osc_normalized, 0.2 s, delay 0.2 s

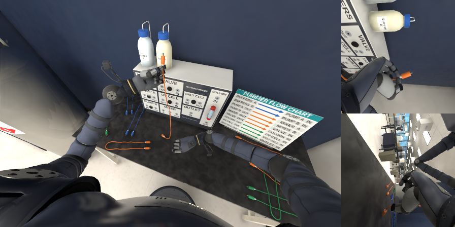R 405 43 86, 21 75 -62, -80 50 33, 21, tips 16 22 107, 17 72 107, 6 44 74, -10 40 66, -22 39 60. L 513 109 539, 5 -87 50, -91 16 38, 0, tips 18 -37 106, 19 -53 108, 6 -45 65, -10 -43 57, -22 -41 52. Base. Head 11 52. Camera 124 14 763, 61 12 -78, 19 -98 0

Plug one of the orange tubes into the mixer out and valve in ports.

[0.000, 0.000, 0.000, 0.000, 0.000, 0.000, 0.57, 0.000, 0.000, 0.000, 0.000, 0.000, 0.000, 0.000, 0.000, 0.000, 0.000, 0.000, 0.000, 0.000, 0.000, 0.000, 0.001, 0.001, -0.037, 0.000, 0.000, 0.000, 1.00, 0.000, 0.000, 0.000, 0.000, 0.000, 0.000, 0.000, 0.000, 0.000, 0.000, 0.000, 0.000, 0.000, 0.000, 0.000, 0.000, 0.000, 0.000, 0.000, 0.000]
